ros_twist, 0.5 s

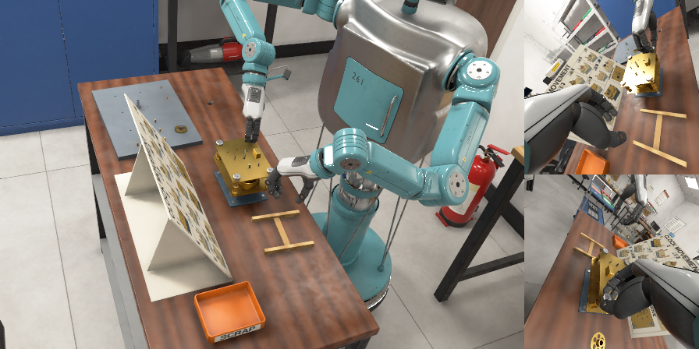R 432 -138 970, 3 3 -100, 75 66 4, 10, tips 16 34 124, 24 60 126, 6 58 125. L 559 123 1031, -1 0 -100, -42 91 0, 33, tips 16 -23 124, 21 -71 126, 4 -71 126. Base. Camera 1267 646 1892, -55 -48 -68, -73 67 12

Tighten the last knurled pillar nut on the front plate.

right_twist: {linear: {x: 0.002, y: 0.003, z: 0.001}, angular: {x: 0.00, y: -0.01, z: -1.75}}
right_gripper: {position: 0.000}
right_thumb: {thumb_x: 0.000, thumb_y: 0.000, thumb_z: 0.000}
right_index: {index_x: 0.000, index_y: 0.000, index_z: 0.000}
right_middle: {middle_x: 0.000, middle_y: 0.000, middle_z: 0.000}
left_twist: {linear: {x: 0.000, y: 0.000, z: 0.000}, angular: {x: 0.00, y: 0.00, z: 0.00}}
left_gripper: {position: 0.034}
left_thumb: {thumb_x: 0.000, thumb_y: 0.000, thumb_z: 0.000}
left_index: {index_x: 0.000, index_y: 0.000, index_z: 0.000}
left_middle: {middle_x: 0.000, middle_y: 0.000, middle_z: 0.000}
cmd_vel: {linear: {x: 0.000, y: 0.000}, angular: {z: 0.000}}
